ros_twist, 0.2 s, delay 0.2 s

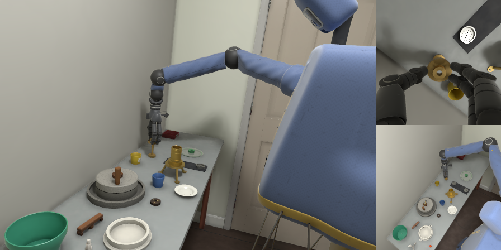R 885 -269 109, 0 1 -100, -83 55 1, 49, tips 0 -35 176, 15 36 178, -15 35 178. Base. Camera 27 869 579, 47 -84 -25, -85 -51 11

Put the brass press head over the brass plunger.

twist: {linear: {x: -0.001, y: 0.000, z: -0.065}, angular: {x: 0.00, y: 0.00, z: 0.00}}
gripper: {position: 0.034}
thumb: {thumb_x: 0.000, thumb_y: 0.000, thumb_z: 0.000}
index: {index_x: 0.000, index_y: 0.000, index_z: 0.000}
middle: {middle_x: 0.000, middle_y: 0.000, middle_z: 0.000}
cmd_vel: {linear: {x: 0.000, y: 0.000}, angular: {z: 0.00}}
